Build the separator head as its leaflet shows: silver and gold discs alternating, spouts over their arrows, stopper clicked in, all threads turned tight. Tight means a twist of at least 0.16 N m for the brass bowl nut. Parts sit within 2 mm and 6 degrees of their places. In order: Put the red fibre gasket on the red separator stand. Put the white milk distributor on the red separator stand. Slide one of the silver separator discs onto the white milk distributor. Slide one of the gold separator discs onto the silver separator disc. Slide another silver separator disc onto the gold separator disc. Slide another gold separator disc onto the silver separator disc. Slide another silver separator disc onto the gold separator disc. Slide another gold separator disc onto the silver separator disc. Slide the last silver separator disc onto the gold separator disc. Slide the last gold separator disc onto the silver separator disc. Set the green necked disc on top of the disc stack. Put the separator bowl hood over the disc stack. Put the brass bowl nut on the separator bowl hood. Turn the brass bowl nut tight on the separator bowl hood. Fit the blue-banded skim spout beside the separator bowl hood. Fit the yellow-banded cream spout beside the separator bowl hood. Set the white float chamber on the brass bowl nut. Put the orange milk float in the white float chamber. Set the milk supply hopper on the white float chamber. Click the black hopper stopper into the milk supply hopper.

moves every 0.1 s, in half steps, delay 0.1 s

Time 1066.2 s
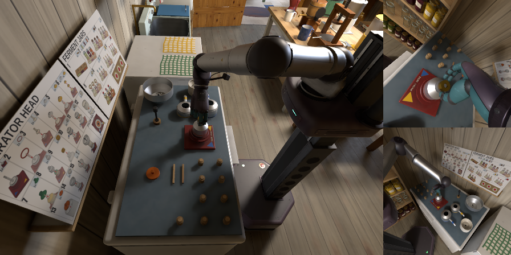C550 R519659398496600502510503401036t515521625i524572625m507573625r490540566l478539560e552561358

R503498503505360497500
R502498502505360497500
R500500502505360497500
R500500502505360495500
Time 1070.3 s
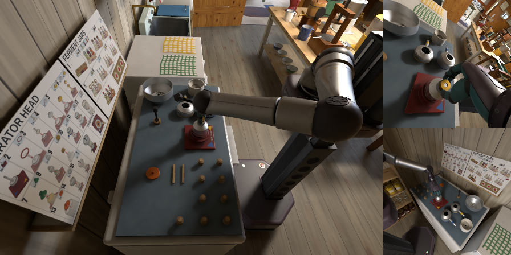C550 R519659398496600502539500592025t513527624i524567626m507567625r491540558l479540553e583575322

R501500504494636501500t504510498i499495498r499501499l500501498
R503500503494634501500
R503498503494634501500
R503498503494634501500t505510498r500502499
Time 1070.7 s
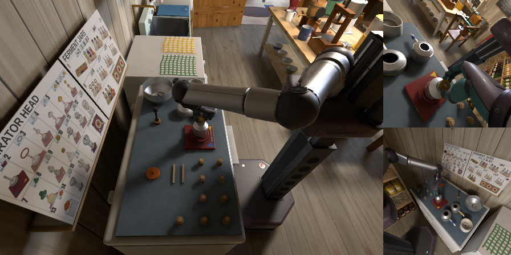C550 R519660398495600503592503540025t513527624i524567625m507567625r490541557l478542551e567578333

R503498503494636501500
R503498503492636502500e440462589
R503498503492634502500
R503498503492634502500
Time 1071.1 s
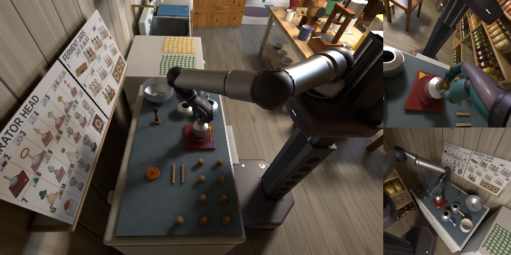C550 R519660398496600503594505465025t515526624i524567625m507566625r490543556l478542551e555575347

R503498503493636504500
R503498503495636503500
R503498503495636503500
R503498503494634501500
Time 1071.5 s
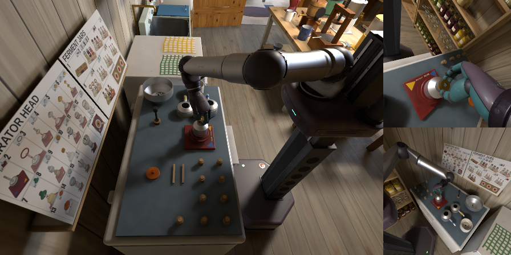C550 R519660398496600503544504410025t515526624i524567625m507566625r490543556l478542551e551568356

R503498503493636504500
R505498503493636504500e523452491
R504498501495636503500
R504498501495634503500
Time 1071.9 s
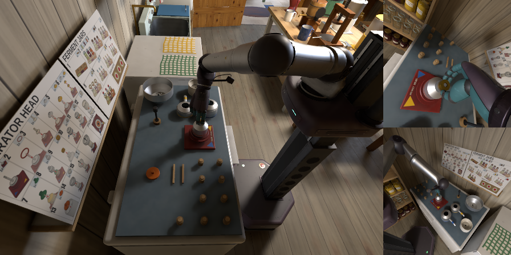C550 R519660398496600502469501405025t512527624i524567625m507566625r490543556l478542551e553560358

R506498501495634503500t508511498m499498499e553452451
R506498501495636503500
R508498498494622501500e566462438
R508498498496584501500
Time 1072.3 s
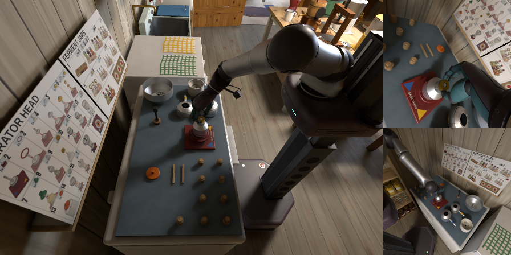C550 R519660399496600502412498452024t511527624i524567625m506565624r490543556l478542551e560552352

R506498499498546500500
hold
hold
hold
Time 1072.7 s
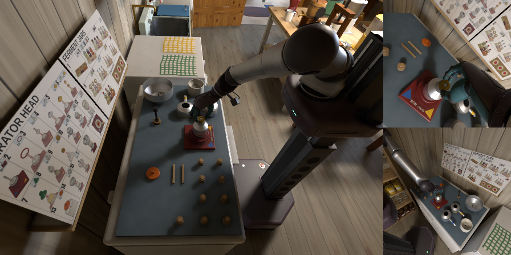C550 R519659398497600502403497478025t514527625i524567625m506567625r490543556l478542551e566549346

hold
R502500502500506502500t508520494i498490497m500492497r500500501l500500501
R500500502498540502500t509532487i497483495m500486494r500499501
R502500500498574502500t510538483i497480494m499483493r500500501e549478464
R502498500496570501500t510539482i497480493m499483493
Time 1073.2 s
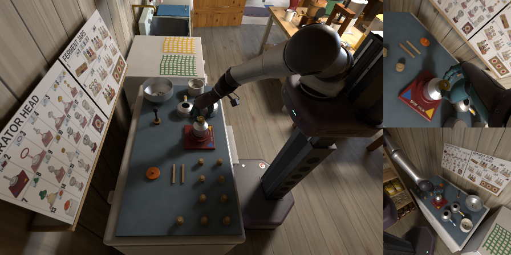C550 R519660398496600502401497484023t514528624i523567625m506566624r490543557l478542551e567548345

R502498500498546500500r500501499
Ri497480493
Rt514538483
hold
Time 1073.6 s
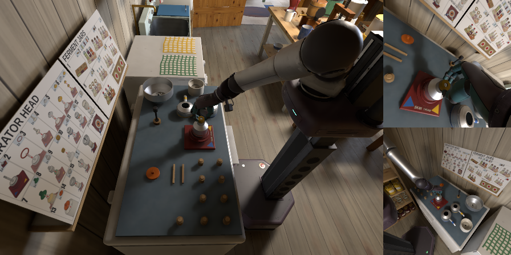C550 R519660398497600502401497514021t510529624i523566625m505565624r490543556l478542551e573545342

Rt516538482
R500498502498520502500
R500498502498556502500e533490480
R502498502498568502500
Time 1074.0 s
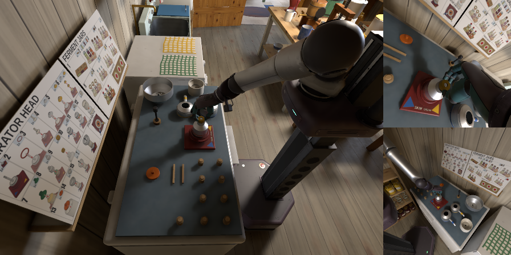C550 R519660398497600502401496517021t510529624i524566625m505565624r490543556l478542551e573545341

R502498500498554500500
Rt518538481i497479492l501500499
hold
Rt521538482
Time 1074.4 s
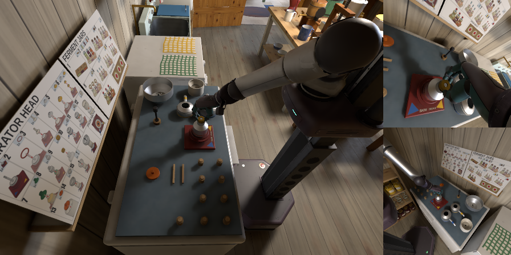C550 R519660398497600502410496544020t508530623i524566625m505565624r490543556l478542551e578543339

hold
Rt516529489i496483494m500488495
Rt506510498i498494499m500496499
R500496502t500499500i500501500m500501500
R500494502t500497500i500503500m500503500
Rt501496500i500505500m500505500
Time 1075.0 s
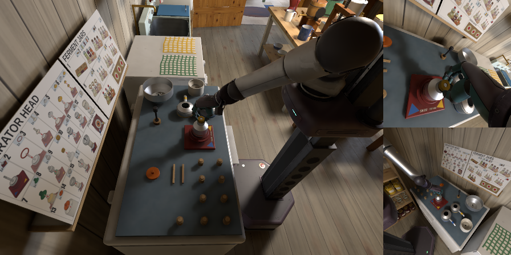C550 R519659398497600502411496546023t507528624i525566625m506566625r490543556l478542551e578542339

R502494502t505483500i500517500m500517500r500498503l501498502
R502492502t508469499i499527500m500527500r500499503l500498505
R503482503t506466499i499532499m500533500r500498506l500499504
R504468507t503476499r500499503l500499506
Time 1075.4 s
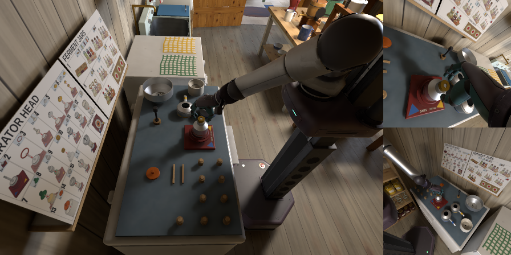C550 R519659398497600502411496546057t511511624i525583626m506583625r490542558l479540553e578541340

R510462525500496502500
R516466546500490502500t501497500i499503500r500500502e494474528
R520476563500468502500l500500502e465494536
R522488571500444502500r500500502e436514551
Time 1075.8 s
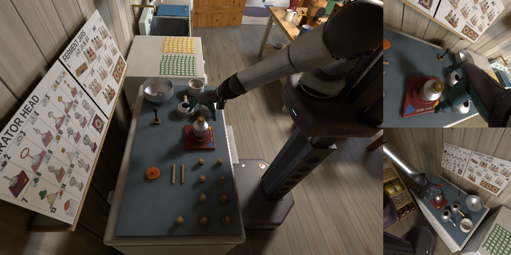C550 R520654401496600502411496544096t514487623i524606624m506606625r490541562l479539558e580536343

R524496571500426502500r500500502e412528567
R523500567498418502500e402536583
R524502560498414502500r500500502e400540596
R523504558497414503500e405544607
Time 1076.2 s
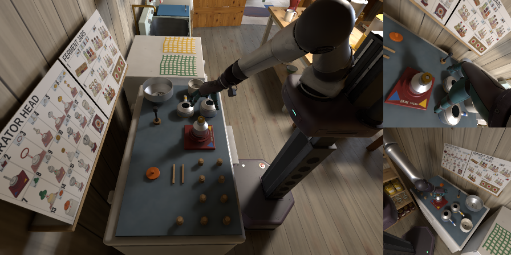C550 R523652412495600501401495510096t515487623i523605625m506606625r490541565l478539560e567539353

R523504556497412503500r500499501e414548609
R520506555497412503500
R520508555497412503500
R520510553497414503500
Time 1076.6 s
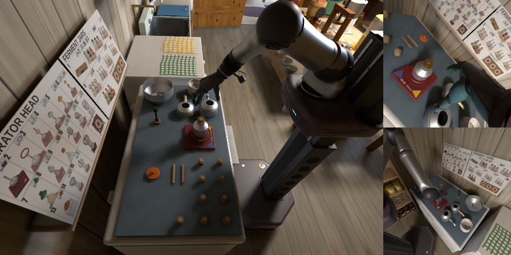C550 R526653421494600498408493461096t515488623i523605625m506606625r490540566l478539560e553547370

R518512553497414503500e453560592
R518514551497414503500e460562580
R517516549496412501500
R517520548496414501500e476550577
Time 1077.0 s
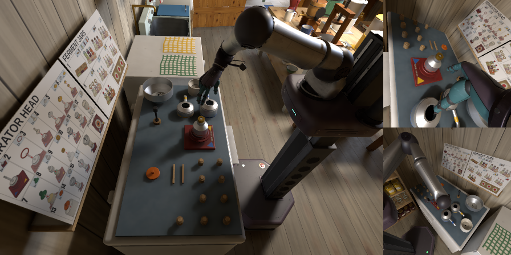C550 R529655429494600494438492422096t515488623i523605625m506606625r490540566l478539560e545556385

R517524548496414501500e484536575
R514530546496414501500e490528576
R514536544498414500500e492530567
R511544541498414500500
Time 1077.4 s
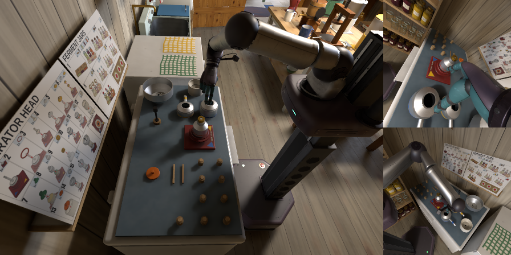C550 R532659437498599490483490402096t515488623i523605625m506606625r490540566l478539560e542563398

R509550533498420500500
R507554523498428498500
R505550513498448498500
R503542505500468498500
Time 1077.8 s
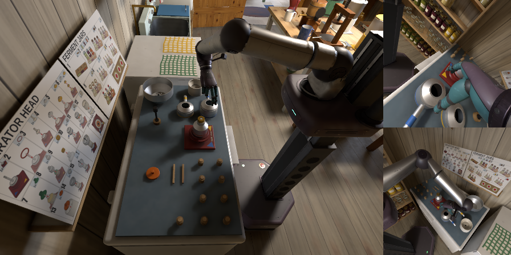C550 R533667443503599489529488405096t515488623i523605625m506606625r490540566l478539560e540571404

R502528502500484500500
hold
hold
hold
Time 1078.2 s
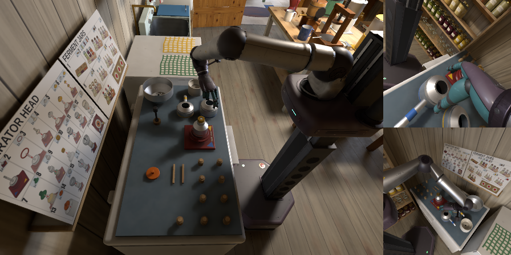C550 R533673443505599489543487410096t515488623i523605625m506606625r490540566l478539560e539576404

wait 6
R502498498
hold
hold
hold
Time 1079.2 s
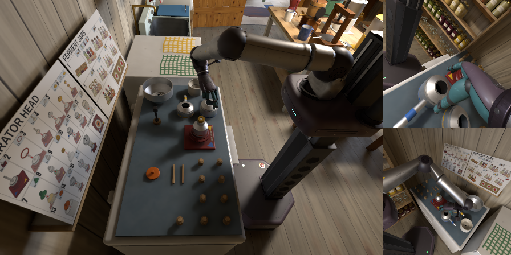C550 R533673443505599489543488411096t515488623i523605625m506606625r490540566l478539560e539576404

hold
R504514501
R504528501
R504544501
R502550502
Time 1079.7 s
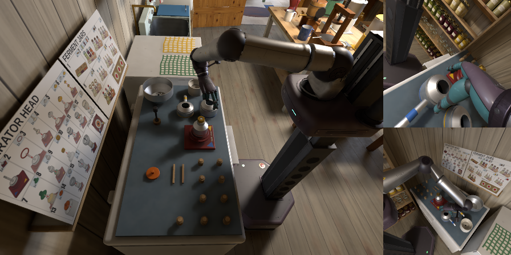C550 R534675443505599489543488411096t515488623i523605625m506606625r490540566l478539560e539577404

R502546502
R502534500
R502518500
hold
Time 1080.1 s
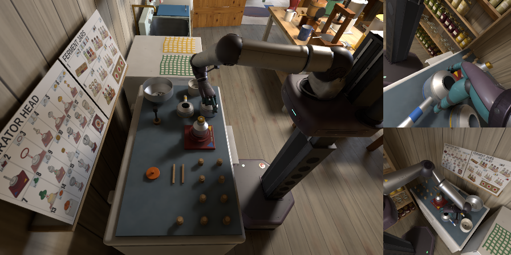C550 R534682443505599489543487411096t515487623i523605625m506606625r490540566l478539560e539582406

R502502500
hold
Rt500501500
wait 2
Rt500503501i500488500m501487500
Ri500487501
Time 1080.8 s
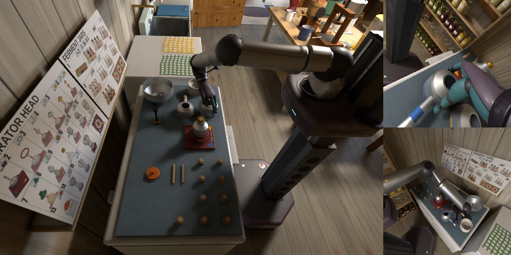C550 R534683443505599489543488411096t515486622i523605625m506606625r490540566l478539560e539583406

Rt500506502i500493500m501500500
Rt500515505i500502501m500502501r500500499l501500499
Rt500517505r500501498l501500498
Rt500517504i499495502m500494501r500500497
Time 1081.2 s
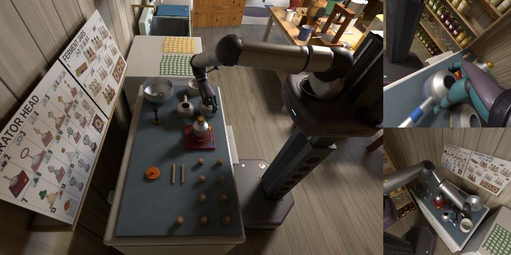C550 R534683443505599489543488410096t515488623i524600625m507601625r490540566l479539560e539583406

Ri499489502m500492500r500500497l500500498
Rt500512502i499488502m500491500r500501498l500501498
Rt501512502i499488502m500491500r499501498
Rt501514502m500491500l500501498
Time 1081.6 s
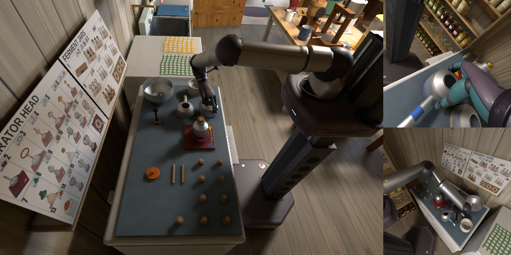C550 R534683443505599489543487411091t515494625i524600625m506600625r490541562l479540556e539583406

Rt501516502i499488502m500491500r500500499
hold
R502498502t500518502i499487502m500490500r500501499
R502490502t500519502m500489500
R502478500t500521502i499487502r500501499l500500499
R502460500
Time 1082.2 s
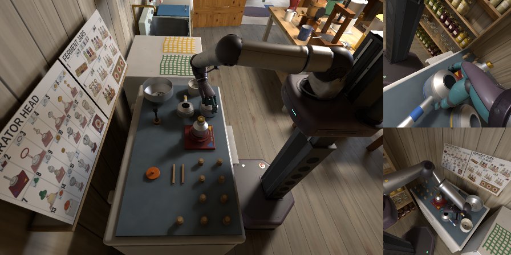C550 R534683443505599489543487411090t515494624i524599626m506599625r490542560l479540555e539583407

R502444498500502500500t501523502i499486502m500488500r500500499
R501428496500510500500t501524502i499485502
R501420494500520500500t501526502i499484502m500487500r500500499l500501499
R500420490500530500500
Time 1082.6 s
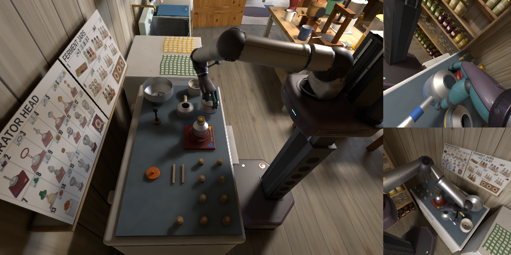C550 R534673443505599489540488409090t515494624i524599626m506599625r490542560l478540554e539577405

R499426488500540500500t501528502i498483502m500486500r500500499
R499434486500544500500t501529502m500485500
R498440484500548500500t501531502i498482502r500501499l501500499
R498444482500548500500
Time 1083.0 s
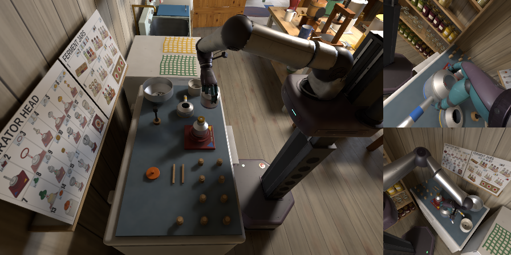C550 R533662441502599488519488403089t515494624i523599626m506598625r490542559l478541553e541567403

R496448480500548500500t501533501i499481502m501484499r499501499
R495452477500548500500
R494456475498548500500t501535501i499479502m501482499r500500499l500500499e515456474
R496460472498548500500t501536501
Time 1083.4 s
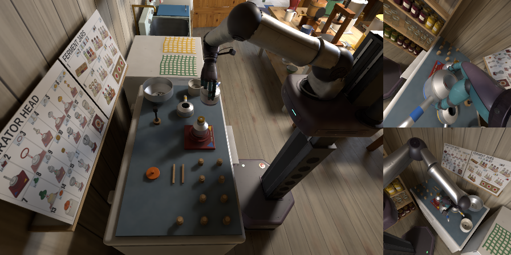C550 R532653438499599488492488401089t515494624i524599626m506598625r490543558l479541552e544558401

R495462470500548500500t501538500i498478502m500481499r500500499
R493466467500548500500
R493468467500548500500
R492472465500548500500
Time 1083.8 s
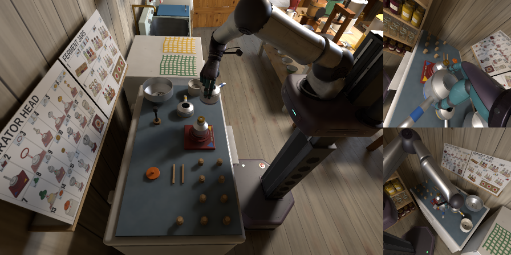C550 R530647432496599489465488407089t515494624i524598626m506598625r490543557l478541551e547550396

R492476463500548500500
R491480461500548500500
R491484459500548500500
R491486459500548500500
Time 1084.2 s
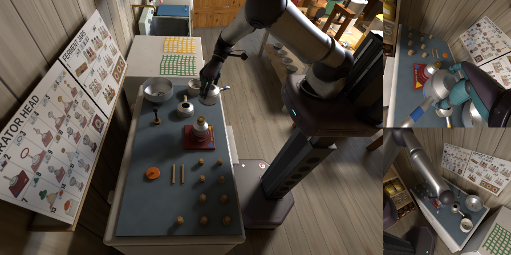C550 R528644426493599490441488420089t514494624i524598626m506598625r490543557l478541551e551543389

R490488457500548500500
R490492457500546500500t503537500i497477502r500501499l500501499e536472439
R490494457500546502500
R490496457500548500500
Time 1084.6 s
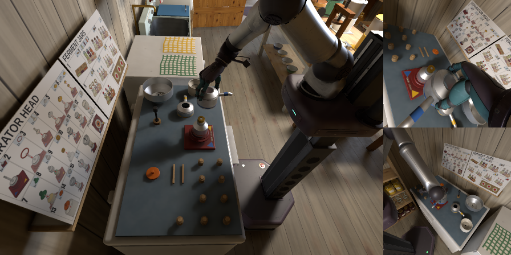C550 R526642419490599493421488439089t515494624i523598626m506598625r490543556l478542551e557537380

R490496457500548500500
R490498457500548500500
R490498455500548500500
R490498455500548500500t500537501e556480430
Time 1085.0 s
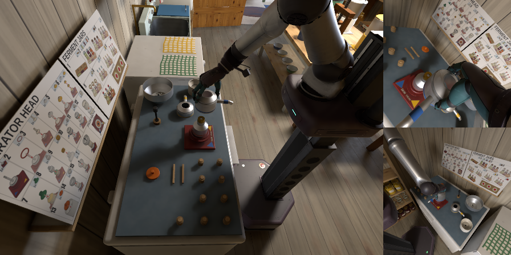C550 R524642412489599495408488463089t516494624i523598626m506598626r490543556l478542551e564532370

R490498453500548500500
R488502454500548500500
R487506452500548500500
R488518456502548500500
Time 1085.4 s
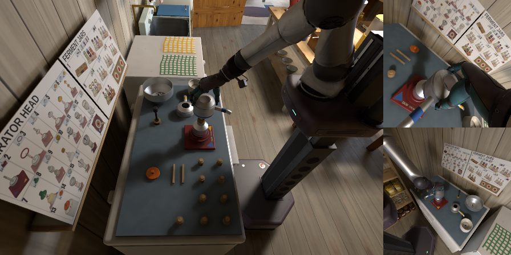C550 R521642404488599498401488490089t515493624i523598626m506597626r490543556l478542551e573529359

R492530463502548500500
R496546474500548500500
R499556486500546500500
R501568496500538500500e494584428
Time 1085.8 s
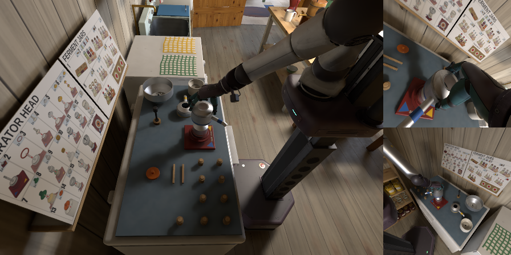C550 R519648398488599502402488518089t515493624i523598626m506597626r490543556l478542551e580532347

R502572502500528502500e486590436
R504566501500516502500e481582453
R502552502500508502500e483562469
R502530502e488538484
